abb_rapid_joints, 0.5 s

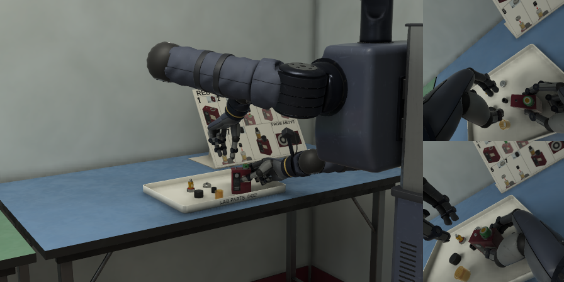R joints 31 32 -74 115 -29 -64 151, 510 -3 51, 54 73 -42, 80 -60 0, 23, tips 16 27 124, 25 65 126, 6 65 125, -10 43 56, -22 42 51. L joints 101 26 -111 112 54 -70 95, 528 45 130, 0 0 -100, -100 4 0, 33, tips 14 -23 124, 24 -71 125, 6 -71 125, -10 -40 64, -22 -40 58. Torso joints 631. Base. Camera -810 1141 532, 77 -60 -21, -62 -79 -2
T_ROB_R: MoveAbsJ [30.7,32.0,-74.2,114.9,-28.5,-63.6,151.5], vmax, fine, tool0;
T_ROB_R: g_MoveTo 23.0;
T_ROB_R: Set_thumb [15.7,27.0,124.3];
T_ROB_R: Set_index [24.7,64.5,125.9];
T_ROB_R: Set_middle [6.0,65.4,124.5];
T_ROB_R: Set_ring [-9.8,43.0,56.0];
T_ROB_R: Set_little [-21.8,42.0,50.6];
T_ROB_L: MoveAbsJ [101.1,26.2,-111.2,112.1,53.9,-70.0,94.5], vmax, fine, tool0;
T_ROB_L: g_MoveTo 33.3;
T_ROB_L: Set_thumb [14.5,-22.7,124.3];
T_ROB_L: Set_index [23.8,-71.0,125.2];
T_ROB_L: Set_middle [6.2,-71.1,125.5];
T_ROB_L: Set_ring [-10.0,-39.9,63.7];
T_ROB_L: Set_little [-21.8,-40.1,58.0];
Set_torso [631.2];
Set_base [0.0,0.0,0.0];

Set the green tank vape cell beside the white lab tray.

T_ROB_R: MoveAbsJ [30.8,32.0,-74.1,115.2,-28.4,-63.8,151.3], vmax, fine, tool0;
T_ROB_R: g_MoveTo 8.1;
T_ROB_R: Set_thumb [20.0,58.3,112.2];
T_ROB_R: Set_index [21.4,45.7,118.9];
T_ROB_R: Set_middle [5.5,53.2,119.4];
T_ROB_R: Set_ring [-10.1,42.4,55.8];
T_ROB_R: Set_little [-21.1,41.2,51.3];
T_ROB_L: MoveAbsJ [97.8,20.9,-111.6,111.3,49.8,-64.7,89.9], vmax, fine, tool0;
T_ROB_L: g_MoveTo 33.5;
T_ROB_L: Set_thumb [14.6,-23.4,124.4];
T_ROB_L: Set_index [24.3,-70.7,125.1];
T_ROB_L: Set_middle [6.2,-71.0,125.4];
T_ROB_L: Set_ring [-10.0,-39.9,65.7];
T_ROB_L: Set_little [-21.8,-39.1,59.1];
Set_torso [629.7];
